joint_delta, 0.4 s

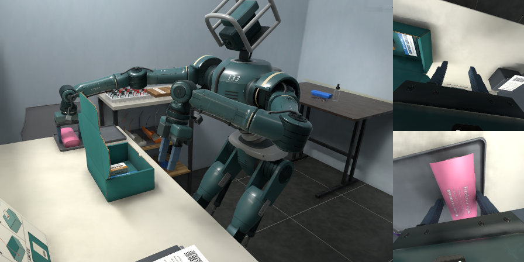R joints 88 29 -109 27 -81 77 -93, 634 -428 823, 4 -15 -99, 100 3 4, 76. L joints 88 52 -75 109 -99 95 -126, 486 231 962, 26 0 -97, 1 100 0, 51. Torso joints 319. Base. Camera 848 943 1374, -50 -78 -37, -85 53 3

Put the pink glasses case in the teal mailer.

R501500499504495488506470 L500500500500500500500500 B500500500
